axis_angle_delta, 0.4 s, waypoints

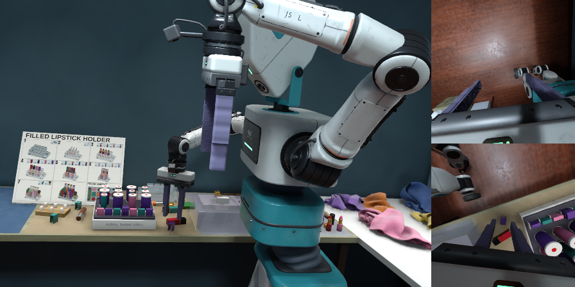R 317 -362 844, 1 0 -100, 91 -40 1, 42. L 306 398 1241, 0 0 -100, 0 -100 0, 128. Base. Camera 410 1096 1390, -15 -97 -18, -99 14 9

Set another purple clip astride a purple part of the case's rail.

right position: 0.1 -0.1 -2.1; rotation: 0.09 0.61 0.79 1.4
base: 0.0 0.0 0.0
